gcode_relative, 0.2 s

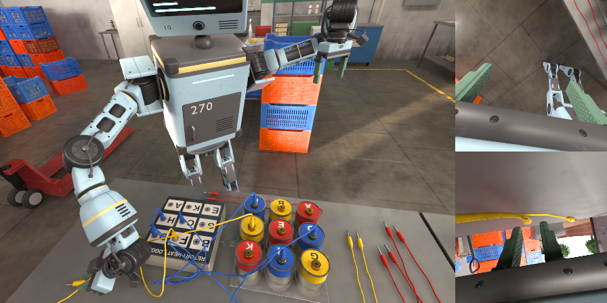R 420 -586 34, -34 -77 -54, 92 -39 -3, 26. L 328 376 439, 1 0 -100, 0 -100 0, 110. Base. Camera 904 -326 710, -74 35 -58, 45 89 -4

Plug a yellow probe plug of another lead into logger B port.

T1 G91 G1 X-7.9 Y-8.3 Z-7.2 A-0.6 B-0.9 C0.0 S22.5
